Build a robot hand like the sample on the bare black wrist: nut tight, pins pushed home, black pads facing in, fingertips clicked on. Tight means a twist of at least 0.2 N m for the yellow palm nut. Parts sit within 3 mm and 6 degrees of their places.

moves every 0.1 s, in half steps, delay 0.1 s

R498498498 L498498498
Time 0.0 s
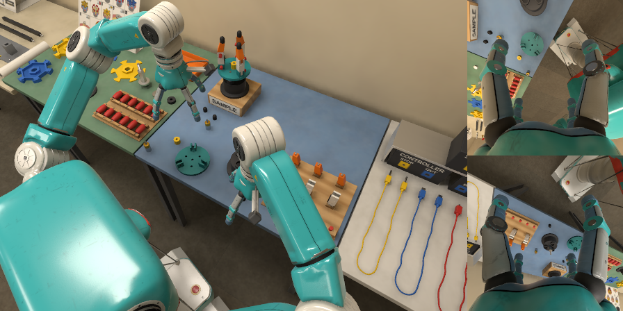C555 R508647327500600500435500576126t500427623i572500623m500572623r428500623e529620263 L462634392500600500566500425126t500573623i573500623m500427623r427500623e404614419

R496496500
R490496503502496504500 L498496500
R479496510507488511500
R466494515512482519500e500500498
R452490522516476526500e498496496
R437484526521472532500e498496498 L498496498
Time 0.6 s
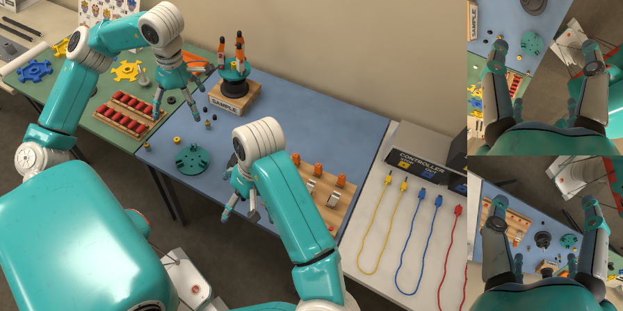C555 R503647329492600504429491570126t500427623i572500623m500572623r428500623e529620263 L462634392500600500566500425126t500573623i573500623m500427623r427500623e404614419

R427476531526468539500e500500500
R418464534532468543500e500500498
R412450536540468548500e500500498
R412434538545470551500e500500498
R416418540551474553500e500502498
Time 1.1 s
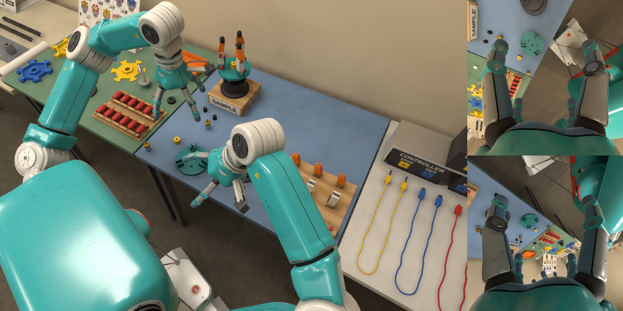C555 R482640339453586522424448539126t500427623i572500623m500572623r428500623e529619263 L462634392500600500566500425126t500573623i573500623m500427623r427500623e404614419

R426402541555482555500e500502498
R440390542557490556500e500500498
R458382542557500554500e500500498
R480380544556512550500e502502498
R502382546552520547500e502502498
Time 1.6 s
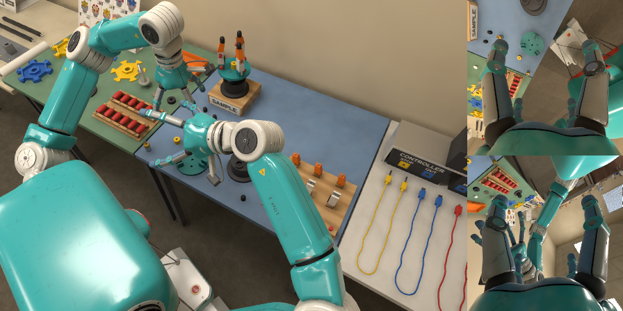C555 R464612352418535546457410492126t500427623i572500623m500572623r428500623e528619263 L462634392500600500566500425126t500573623i573500623m500427623r427500623e404614419

R522392546546528543500e500502498
R538406546537536538500e500502498
R550422543529540533500e500500498
R556438540522542526500e502502498
R559456536514540521500e502502500
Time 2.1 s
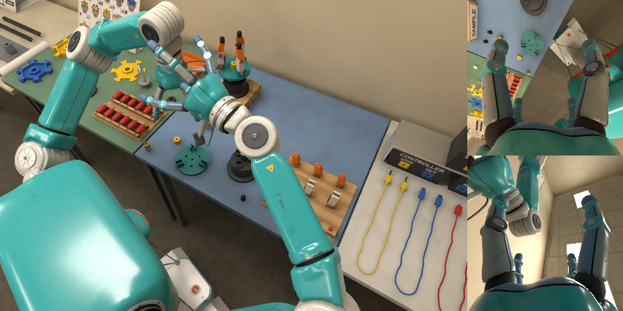C555 R471585365432483571483409463126t500427623i572500623m500572623r428500623e528619263 L462634392500600500566500425126t500573623i573500623m500427623r427500623e404614419

R557470532508538519500e502504500
R554482527503534514500
R544490520499528510500
R535494513499522506500
R525498508498516504500
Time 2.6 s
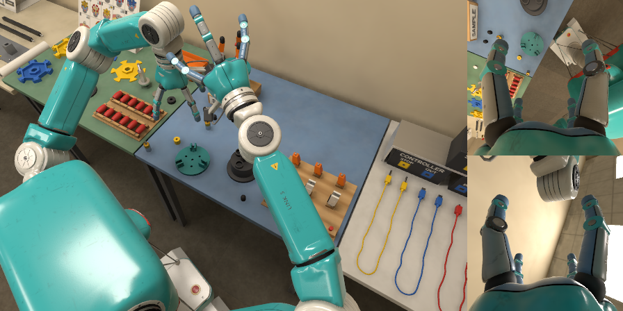C555 R486578373460470587484409461126t500427623i572500623m500572623r428500623e528619263 L462634392500600500567500425126t500573623i573500623m500427623r427500623e404614419

R514498503498510502500e500500500
R504496500
hold
hold
hold
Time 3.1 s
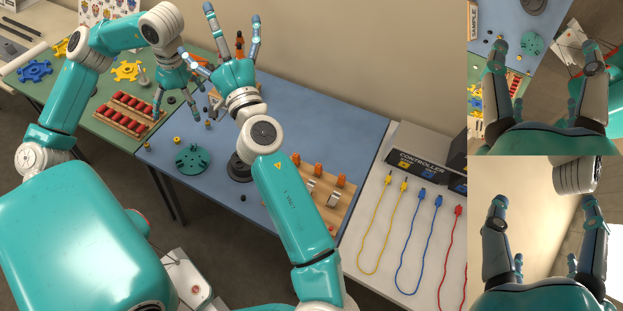C555 R492578375470470591483408464126t500427623i572500623m500572623r428500623e528619263 L462634392500600500566500425126t500573623i573500623m500427623r427500623e404614419

hold
hold
R496494498
R494492495
hold
R498496498
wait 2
R500498500500502500500
R506498501500504502500
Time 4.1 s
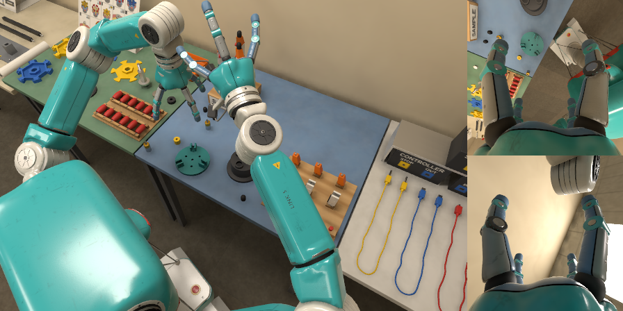C555 R491577375470470591483408464126t500427623i572500623m500572623r428500623e528619263 L462634392500600500566500425126t500573623i573500623m500427623r427500623e404614419

R516500506498510504500
R527502509494516503500e500500500
R537508512492522503500
R547518513485528505500e500500500
R555530513480534504500e500500500
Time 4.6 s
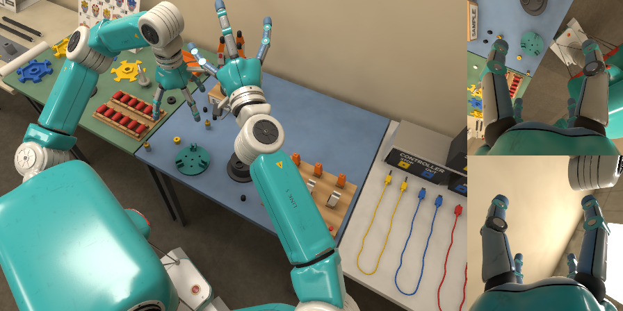C555 R498579377482473595481406470126t500427623i572500623m500572623r428500623e528619263 L461634392500600500566500425126t500573623i573500623m500427623r427500623e404614419

R559544512472536503500e500500500
R560562506462536500500e500500500
R557580497452534497500e500500500
R548594486444530497500e500500500
R535606473434522494500e500500500
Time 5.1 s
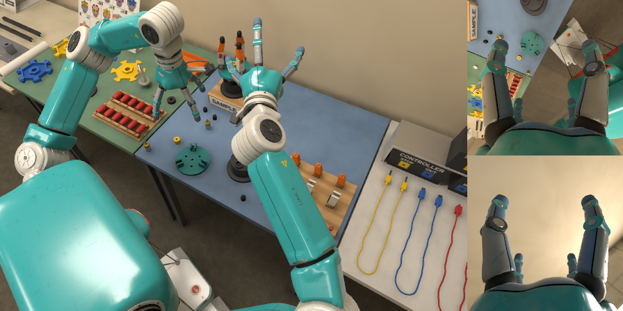C555 R515595379514503599479403506126t500427623i572500623m500572623r428500623e529619263 L462634392500600500566500425126t500573623i573500623m500427623r427500623e404614419

R522612458426512493500e500500502
R508610440422502493500e500500502
R493604427420492494500e500498502
R480596416420484494500e500498502
R473582409424476497500e500500504
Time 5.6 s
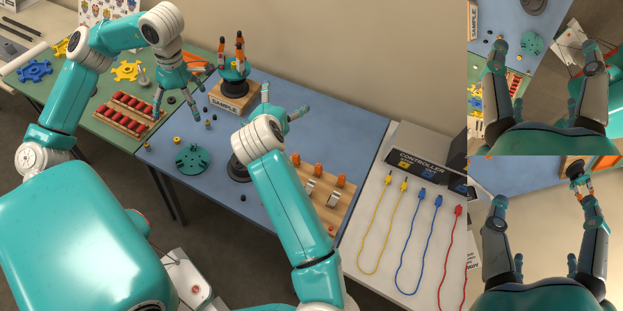C555 R520627366523563574475430567126t500427623i572500623m500572623r428500623e529620263 L462634392500600500566500425126t500573623i573500623m500427623r427500623e404614419

R469564405428468499500
R469546405433464504500
R470530411441464504500
R473518421449466505500
R478508434459470506500
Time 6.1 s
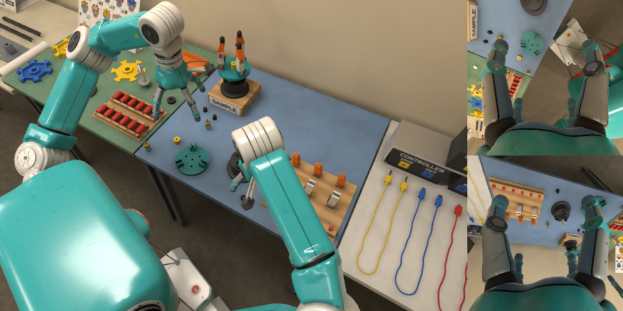C555 R511645340508596526451481585126t500427623i572500623m500572623r428500623e529620263 L462634392500600500566500425126t500573623i573500623m500427623r427500623e404614419

R485502448469476507500
R489498463478482504500
R494498479488490503500
R497496492
R498496498498500500500
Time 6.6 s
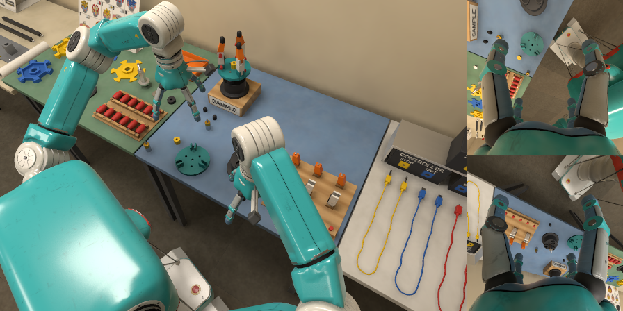C555 R507647327500600501435500576126t500427623i572500623m500572623r428500623e529620263 L462634392500600500566500425126t500573623i573500623m500427623r427500623e404614419

hold
hold
hold
hold
Lt500502499i502500499m500498499r498500499
Lt500511495i511500495m500489495r489500495
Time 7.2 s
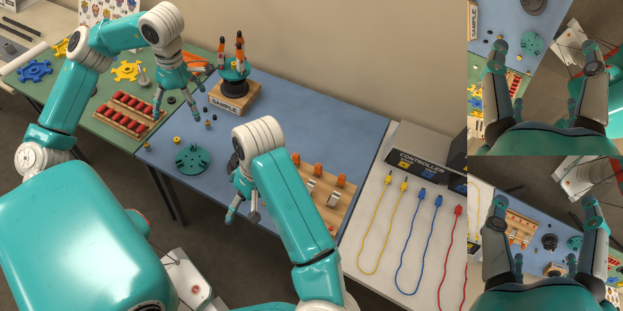C555 R507647327500600500435500576126t500427623i572500623m500572623r428500623e529620264 L462634392500600500566500425126t500573623i573500623m500427623r427500623e404614419

Lt500522486i523500486m500477486r477500486
Lt500527480i528500479m500472479r472500479
Lt500521481i522500480m500478480r478500480
hold
hold
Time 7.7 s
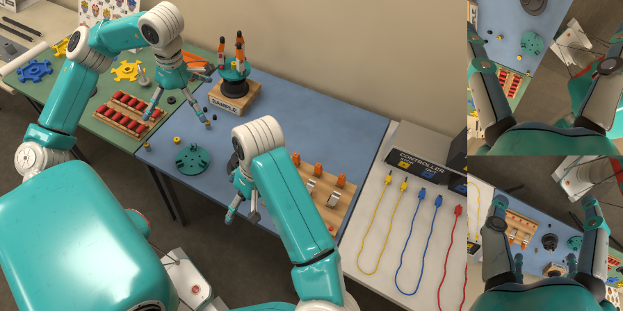C555 R507647327500600500435500576126t500427623i572500623m500572623r428500623e529620264 L462634392500600500566500425126t500601603i601500604m500399604r399500604e404614419

Lt500504495
Lt500505495
R498496498
R498486498e505504507 L498486498e498490498
R498470498e511504515 L496470498e496472498
R498456498e510494519 L496454498e496458496
R498446498e506482519 L498446498e499454494
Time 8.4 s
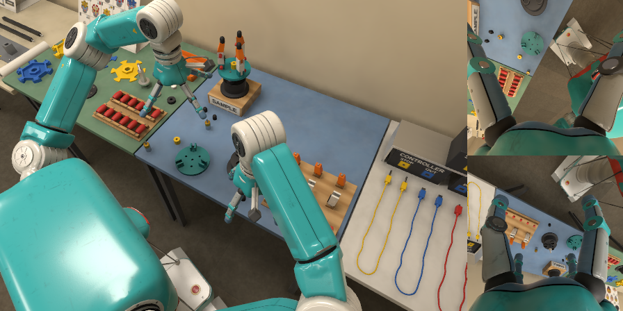C555 R507643326500600500435500576126t500427623i572500623m500572623r428500623e530620265 L461630392500600500567500425126t500604600i602500603m500398603r398500603e404612419

R498444498e501470512 L498444498e501454492
R498452500e498462504 L500452498e499458494
R498458500e498462498 L500460498e498462498
R498460500e498462498 L498460500e498462500
R500466500e500464496 L498464500e498464502
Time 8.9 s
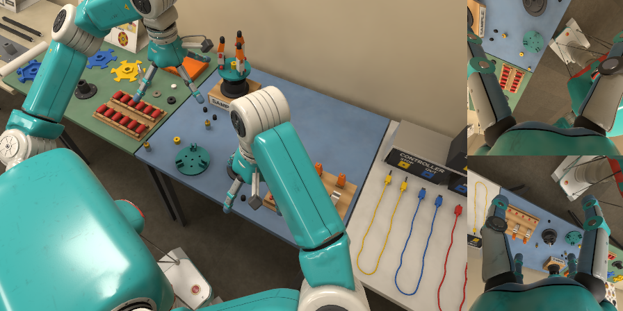C555 R507630326500600500435500576126t500427623i572500623m500572623r428500623e530612268 L461618392500600500567500425126t500604600i602500603m500398603r398500603e403599417

R500480500e502476496 L500478500e498476504
L500492498
hold
hold
hold
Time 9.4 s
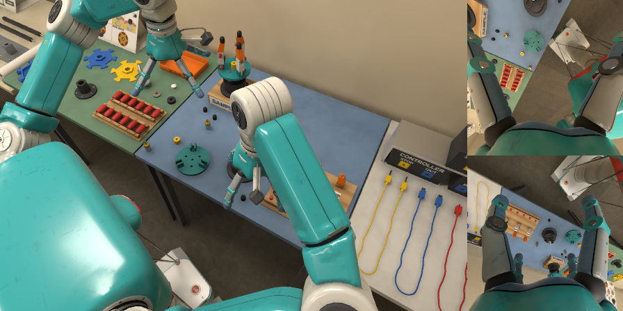C555 R507627327500600499435501576126t500427623i572500623m500572623r428500623e530607267 L462615392500600500567500425126t500604600i602500603m500398603r398500603e403594418

hold
B499500497
B495500488
B489500474
R495494491 B484500462
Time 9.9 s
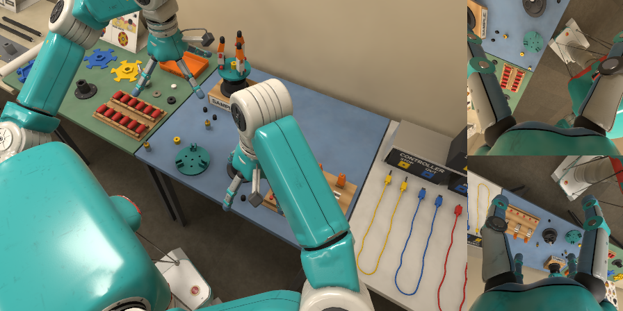C555 R507627324500600499436501577126t500427623i572500623m500572623r428500623e529607265 L463615390500600499565500424126t500605599i602500603m500398603r398500603e404594417

B480499451
L500498498 B476498440
R500500500 B472497428
B470496416
R496496496 B468496405
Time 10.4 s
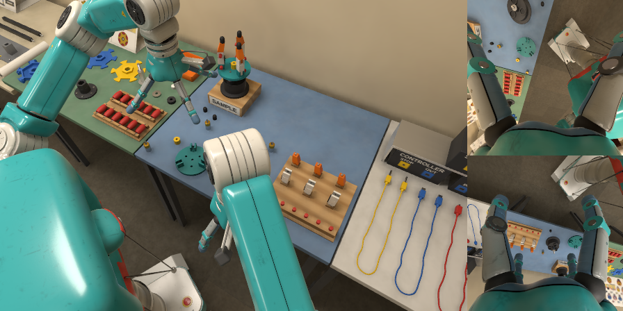C555 R498627304500600499448501585126t500427623i572500623m500572623r428500623e511607242 L464614376500600500554500416126t500605599i602500603m500398603r398500603e410594410

L500496498 B467494398
B468493397
B470491399
B473489402
R500496500 B475488408
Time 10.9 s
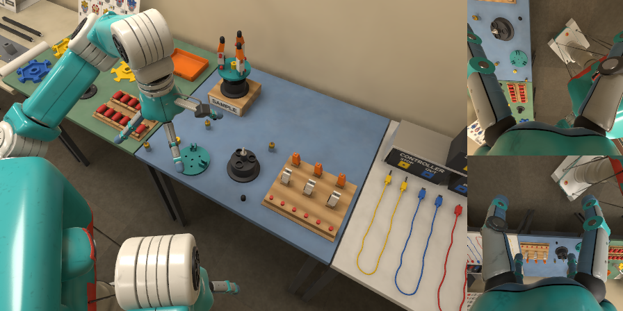C555 R477627269500600500474500597126t500427623i572500623m500572623r428500623e476607208 L465614347500600500527500404126t500605599i602500603m500398603r398500603e423594397

B478486417
B482484427
B487482438
R502498502 L500498502 B491481450
R502498500
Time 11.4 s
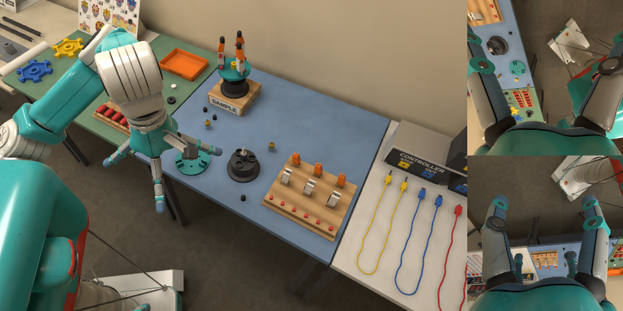C555 R462627250500600500492500600126t500427623i572500623m500572623r428500623e448607190 L465614330500600500509500400126t500605599i602500603m500398603r398500603e432594386

R502498502
L500498502
R498496504
L494494501
hold
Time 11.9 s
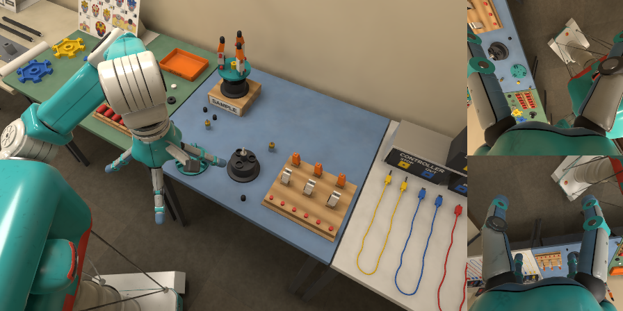C555 R461627247500600500497500600126t500427623i572500623m500572623r428500623e442607187 L466614327500600500505500400126t500605599i602500603m500398603r398500603e437594383

hold
hold
hold
hold
R498498500 B501500500
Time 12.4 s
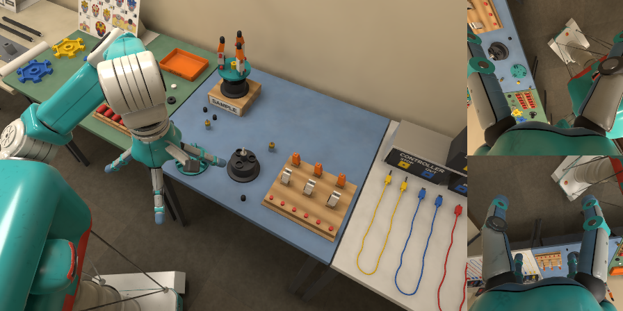C555 R461627247500600500497500600126t500427623i572500623m500572623r428500623e442607187 L466614327500600500505500400126t500605599i602500602m500398602r398500602e437594383

B507500498
B517500493
B529500493
B540500500
B549500497
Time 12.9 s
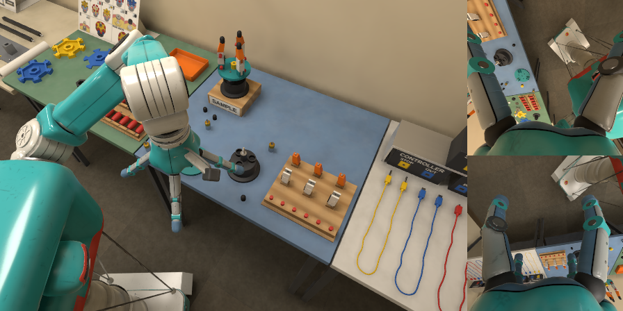C555 R469627244500600500500500600126t500427623i572500623m500572623r428500623e446607184 L477614323500600500502500400126t500605599i602500602m500398602r398500602e448594381

B556500494
B561500493
B563500493
B562500493
B559499493
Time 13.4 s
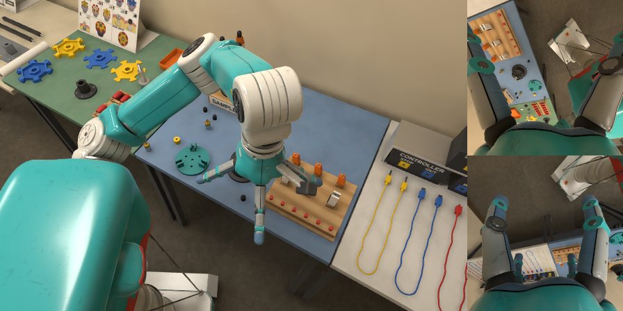C555 R499627239500600500506500600126t500427623i572500623m500572623r428500623e471607181 L511614317500600500496500400126t500605599i602500602m500398602r398500602e483594377

B553499496
B545499502
B534498506
B522498509
B510498514
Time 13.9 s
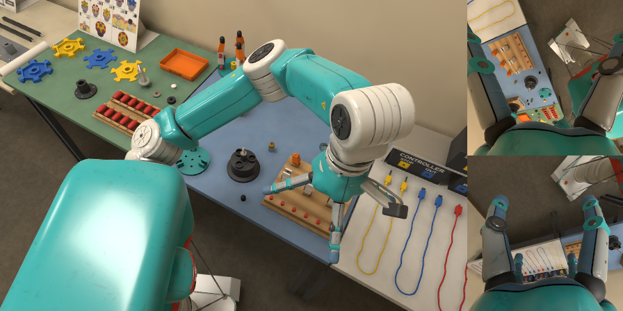C555 R520627233500600500512500599126t500427623i572500623m500572623r428500623e490607176 L537614310499600500490500401126t500605599i602500602m500398602r398500602e515594371

L492496501
hold
hold
hold
hold
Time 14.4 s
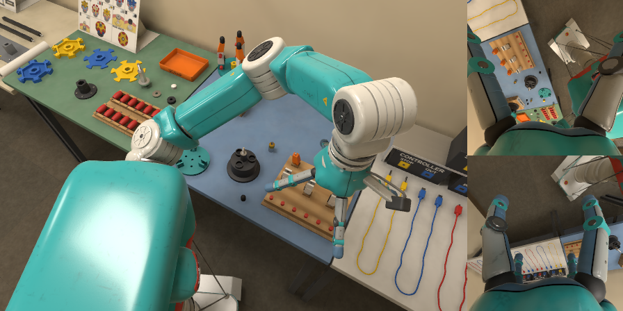C555 R522627234500600500509500600126t500427623i572500623m500572623r428500623e496607177 L538614312500600500493500400126t500605599i602500602m500398602r398500602e516594373

hold
hold
hold
hold
B500500500
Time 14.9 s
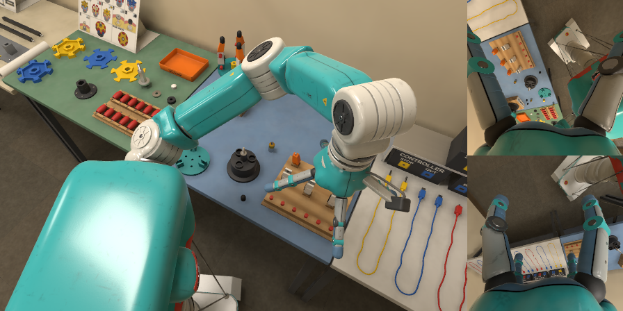C555 R522627234500600500509500600126t500427623i572500623m500572623r428500623e496607177 L537614313500600500493500400126t500605599i602500602m500398602r398500602e515594373

B501500503
B502500510
B503500520
R498498502 B505501529
L496498502 B506502536
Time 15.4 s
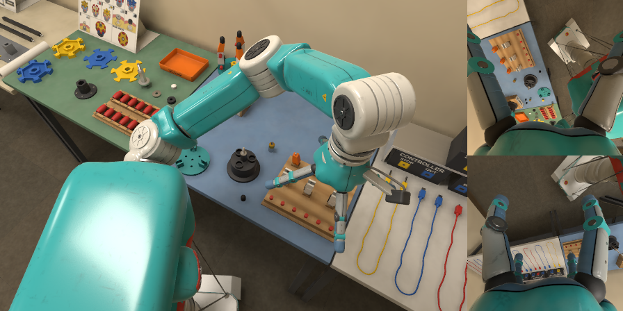C555 R525627237500600500506500600126t500427623i572500623m500572623r428500623e499607178 L538614316500600500496500400126t500605599i602500602m500398602r398500602e514594374

B507503542
R502498502 L502498502 B509504549
B511506555
B512507558
B513510559
